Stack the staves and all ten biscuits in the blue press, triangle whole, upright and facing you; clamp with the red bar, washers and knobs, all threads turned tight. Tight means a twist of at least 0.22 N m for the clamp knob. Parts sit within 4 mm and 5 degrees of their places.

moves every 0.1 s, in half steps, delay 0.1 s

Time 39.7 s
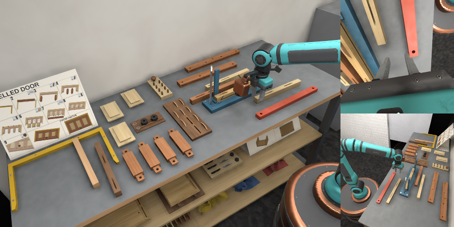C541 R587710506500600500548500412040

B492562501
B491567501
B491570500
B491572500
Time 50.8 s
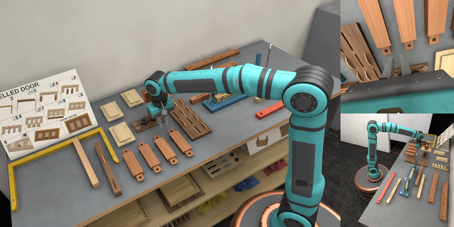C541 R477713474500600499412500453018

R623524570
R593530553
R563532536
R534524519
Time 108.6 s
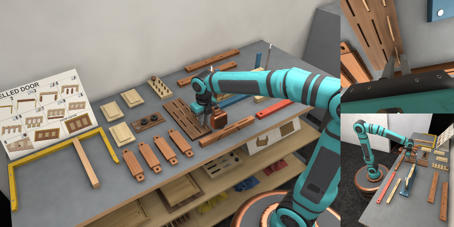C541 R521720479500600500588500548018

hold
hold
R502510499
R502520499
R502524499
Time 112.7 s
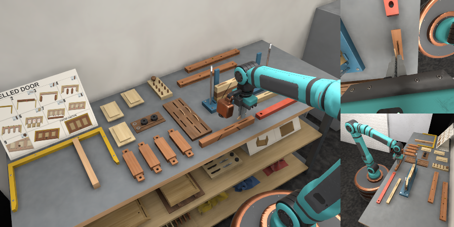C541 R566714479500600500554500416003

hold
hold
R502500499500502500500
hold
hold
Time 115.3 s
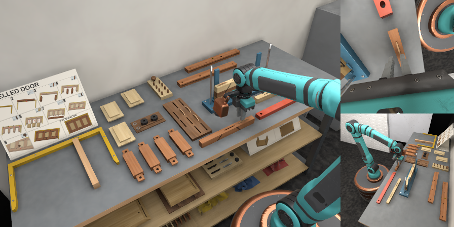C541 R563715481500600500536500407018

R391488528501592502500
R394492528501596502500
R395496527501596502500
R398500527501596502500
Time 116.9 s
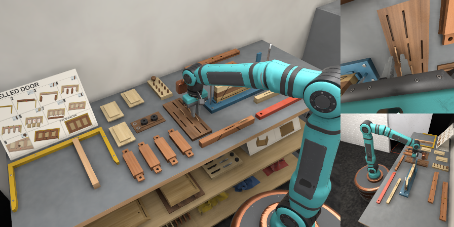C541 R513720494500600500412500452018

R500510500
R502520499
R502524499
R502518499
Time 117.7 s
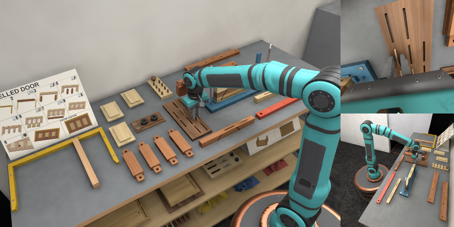C541 R513724494500600500412500452018

hold
hold
R502498499500500500500
R502496499
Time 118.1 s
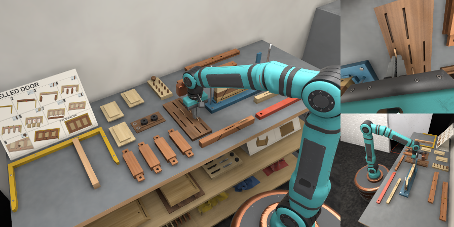C541 R513724494500600500412500453003

R502484499
R503468497500498500500
R508446494500488500500
R515434490500478500500
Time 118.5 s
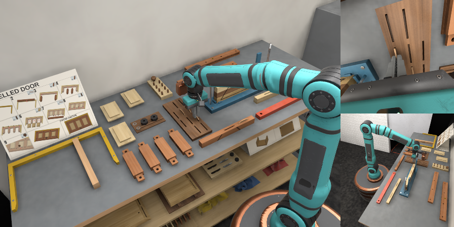C541 R513722494500600500412500452003

R527436483500466500500
R538448477500456500500
R544462471500452500500
R547472469500450500500
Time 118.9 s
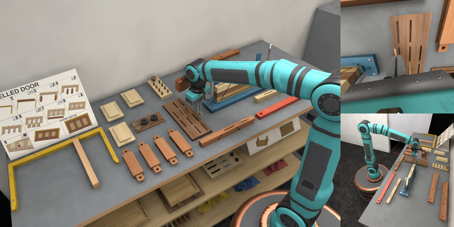C541 R517713492500600500422500437003

R547482469500448500500
R544486469500448500500
R543490470500448500500
R543492470500450500500
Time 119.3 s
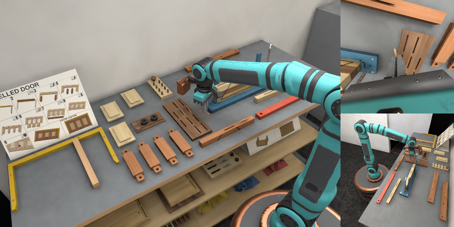C541 R524710487500600500443500418003

R541496471500450500500
R542496473500448500500
R542498473499448498500
R542498473499448498500
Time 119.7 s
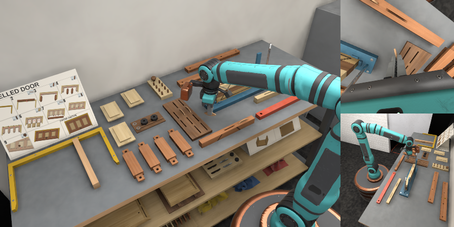C541 R530710483500600500468500405003

R541498471500448500500
R541500471500448500500
R543500470500448500500
R543500470500450500500
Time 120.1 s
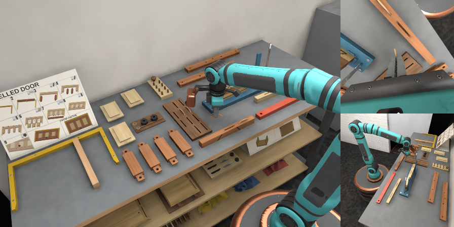C541 R536710479500600500496500400003

R546504467500450500500
R548506468500450500500
R550514466499450498500
R550520466499450498500
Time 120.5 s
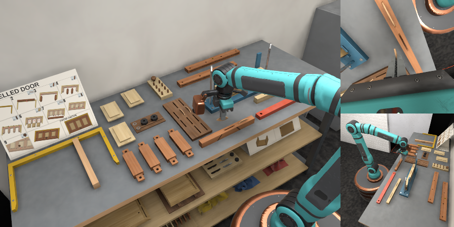C541 R543711474500600500523500403003

R541528471499458498500
R531530477500466500500
R518524488
hold
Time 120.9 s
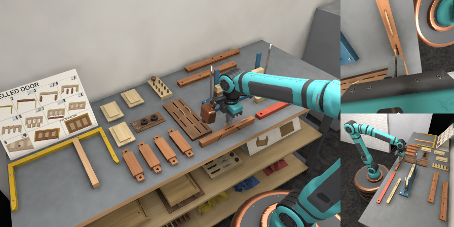C541 R550715470500600500544500410003

R505504496500496500500
hold
hold
hold
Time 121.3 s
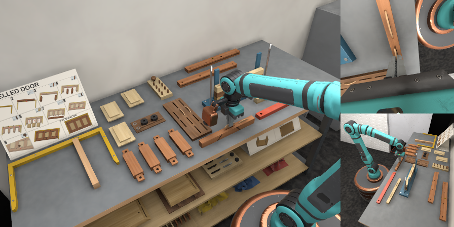C541 R550716470500600500547500412003

R502506499
R502514499500498500500
R502522499
R500526497
hold
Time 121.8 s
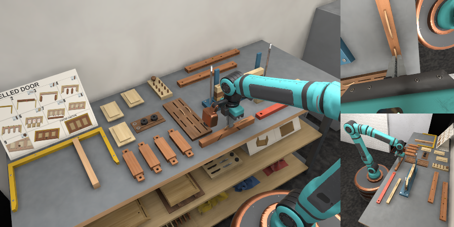C541 R550718470500600500547500412003

R500510497
hold
R502500499
hold
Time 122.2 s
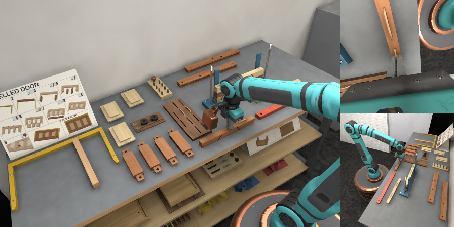C541 R550720469500600500548500412003

hold
R502498499500500500537
hold
hold
hold
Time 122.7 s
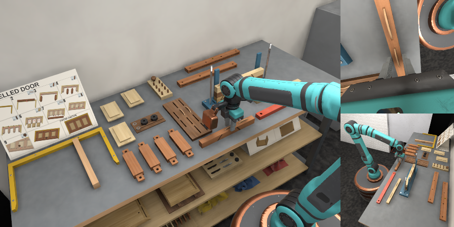C541 R550721469500600500548500412038

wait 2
R503494500
R507484502
R515480506
R520486509
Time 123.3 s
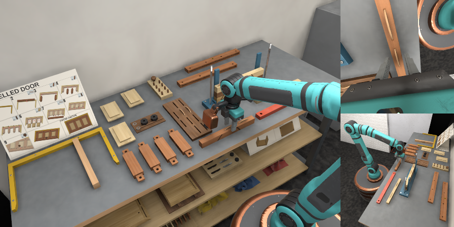C541 R551720470500600500548500412040

R522496511
hold
hold
R504498499
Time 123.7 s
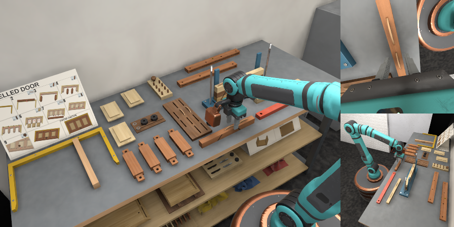C541 R554719471500600500548500412040

hold
hold
R502514499
R502530499
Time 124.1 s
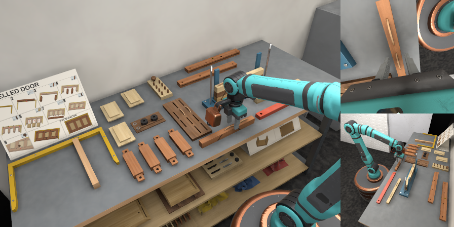C541 R554719471500600500548500412040

R502542499
R502544499
R499534498
R500522497
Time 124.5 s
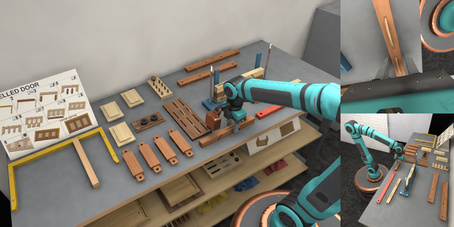C541 R554725471500600500548500412040

hold
R502504499
hold
R500498500501500502460
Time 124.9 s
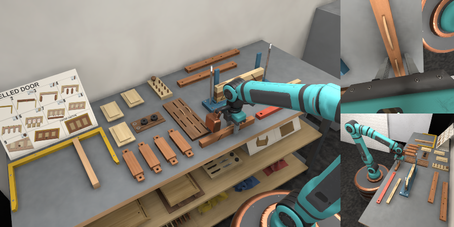C541 R554727471500600500548500412040

hold
hold
R502498499500500500500
R502496499
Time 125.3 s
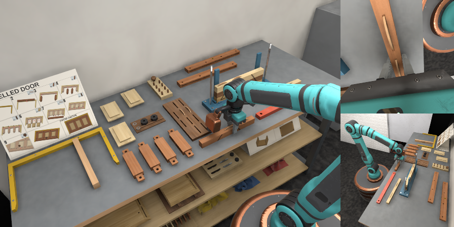C541 R554727471500600500548500412026

R502484499
R502466499
R504438502
R509416511
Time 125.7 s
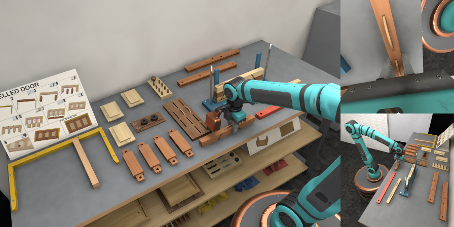C541 R554725471500600500548500412026

R528408537
R548412564
R566428589
R577442602
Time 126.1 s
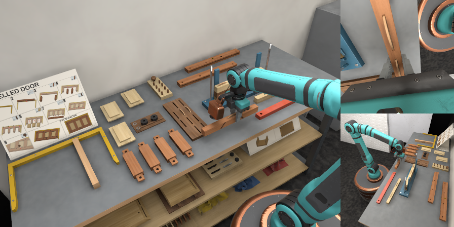C541 R558712477500600500548500412026

R581454610
R582460614
R579460617
R574460621
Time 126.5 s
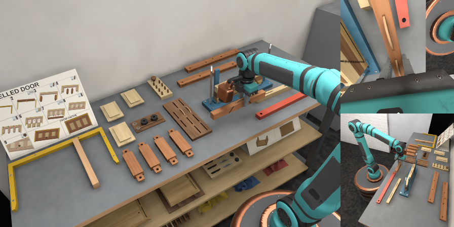C541 R570704494499600500548500412026

R564458624
R553456627
R538454630
R523452629
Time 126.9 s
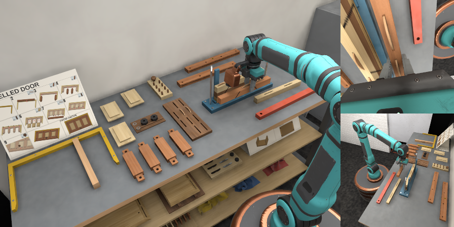C541 R580698514500600500548500412026

R512458618
R505468603
R503482576
R501494551
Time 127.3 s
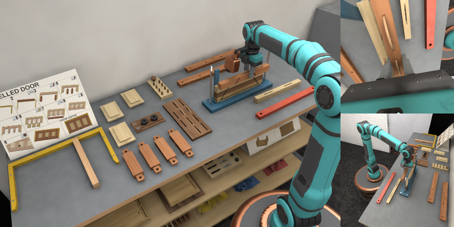C541 R582692532500600500548500412026

R500500528
hold
hold
hold
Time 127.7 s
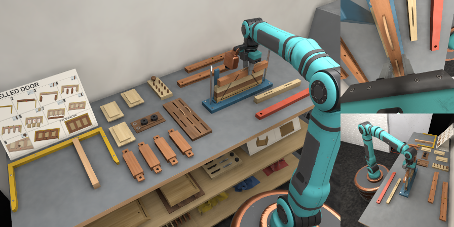C541 R582692537500600500548500412026

hold
hold
hold
R497496497
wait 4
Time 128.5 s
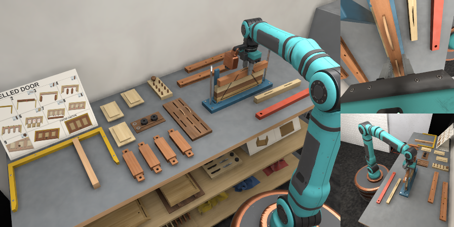C541 R581692537500600500548500412026

R495500512
R488502523500502500500
R485506528
R487506521
R493508511
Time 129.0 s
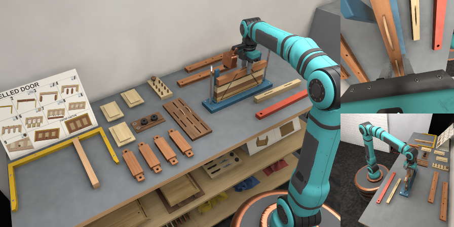C541 R580693540500600500547500412026

R498508504
R500510500
R500512500
R500514497
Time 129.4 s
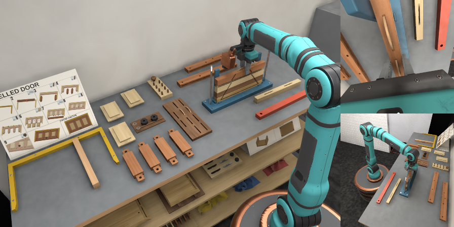C541 R579695542500600500547500412026

R500512497
R500508497
hold
hold
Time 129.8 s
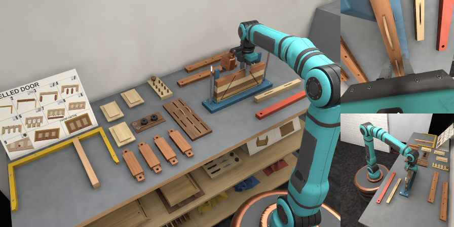C541 R579697541500600500547500412026

hold
R499498498500500500514
hold
hold
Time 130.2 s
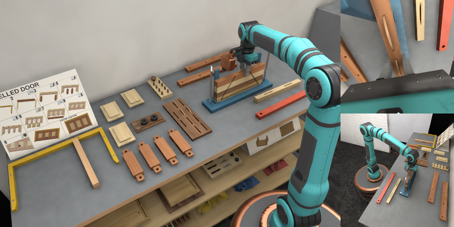C541 R579697541500600500547500412036

hold
R500494497
R500474497
R500446497
R499404498
